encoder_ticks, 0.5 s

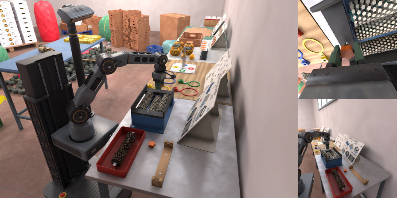R joints -57 31 70 0 80 -127, 345 445 133, -1 -1 -100, 8 -100 1, 34. Torso joints 335. Base. Camera 907 -654 757, -44 74 -51, 87 50 -1
1396,2401,2842,2050,2954,599,34,335,0,0,2048

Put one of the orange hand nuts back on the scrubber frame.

1396,2404,2862,2050,2931,599,0,335,0,0,2048
